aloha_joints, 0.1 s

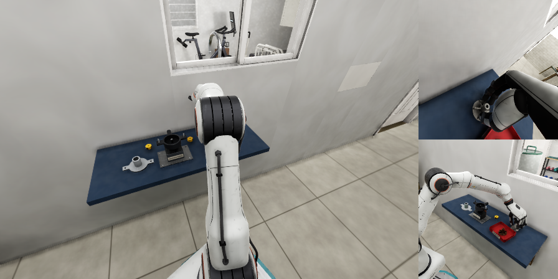R joints 32 27 86 -56 59 59, 593 -443 41, 0 -1 -100, 7 -100 1, 29, tips 21 41 177, 34 91 178, 9 91 178, -14 57 94, -30 56 84. Torso joints 336. Base. Camera 8 101 613, 60 -48 -64, -63 -78 0
[0.552, 0.471, 1.494, -0.969, 1.037, 1.037, 0.21, 0.021, 0.041, 0.177, 0.034, 0.091, 0.178, 0.009, 0.091, 0.178, -0.014, 0.057, 0.094, -0.030, 0.056, 0.084, 0.336, 0.000, 0.000, 0.000]

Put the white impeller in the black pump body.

[0.552, 0.470, 1.495, -0.969, 1.037, 1.039, 0.18, 0.021, 0.045, 0.177, 0.034, 0.089, 0.178, 0.009, 0.090, 0.178, -0.014, 0.057, 0.094, -0.030, 0.056, 0.085, 0.336, 0.000, 0.000, 0.000]
